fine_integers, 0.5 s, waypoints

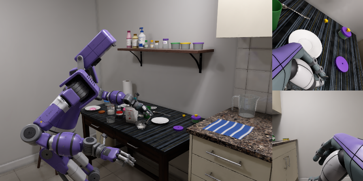R 321 -489 151, 81 -13 -58, 24 -82 52, 35, tips 15 22 124, 24 72 125, 6 72 125, -10 40 66. L 550 224 113, 54 -68 -49, -53 -73 42, 0, tips 15 -40 124, 25 -50 125, 7 -53 125, -10 -43 56. Base. Camera 249 -1396 710, 11 97 -23, 99 -12 -2
32069,-48948,15087,24052,6599,11758,3546,1524,2154,12406,2385,7196,12541,607,7204,12539,-996,4026,6596,55035,22442,11256,22243,-4397,10081,0,1535,-4003,12420,2498,-5018,12509,723,-5278,12547,-984,-4302,5571,0,0,0

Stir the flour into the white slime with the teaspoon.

32054,-48921,15107,24046,6606,11762,3541,1539,2161,12408,2384,7195,12540,605,7207,12536,-996,4048,6539,56859,24779,11360,22239,-4392,10096,0,1880,-6086,11528,2073,-4022,12042,574,-4327,12073,-982,-4305,5564,3,6,-1
